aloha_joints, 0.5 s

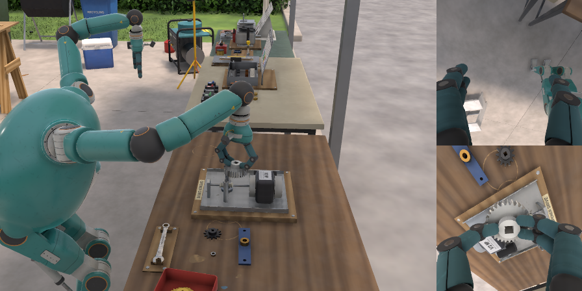R joints 121 79 -69 71 102 -109 -114, 569 -379 174, -5 4 -100, -73 69 6, 24, tips 0 -22 130, 12 18 131, -12 19 131. L joints 72 134 -33 99 -53 99 -85, 349 499 237, 0 0 -100, 0 -100 0, 126, tips 0 75 145, 12 -74 147, -12 -74 147. Torso joints 351. Base. Camera 240 -1543 829, 21 88 -44, 97 -23 0
[1.262, 2.345, -0.572, 1.732, -0.927, 1.736, -1.482, 1.00, 0.000, 0.075, 0.145, 0.012, -0.074, 0.147, -0.012, -0.074, 0.147, 2.113, 1.386, -1.208, 1.243, 1.778, -1.902, -1.992, 0.19, 0.000, -0.022, 0.130, 0.012, 0.018, 0.131, -0.012, 0.019, 0.131, 0.351, 0.000, 0.000, 0.000]

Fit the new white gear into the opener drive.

[1.261, 2.344, -0.575, 1.735, -0.928, 1.733, -1.480, 1.00, 0.000, 0.075, 0.145, 0.012, -0.074, 0.147, -0.012, -0.074, 0.147, 2.171, 1.248, -1.251, 1.336, 1.829, -1.871, -2.140, 0.07, 0.000, -0.009, 0.123, 0.012, 0.007, 0.125, -0.012, 0.007, 0.125, 0.352, 0.000, 0.000, 0.000]
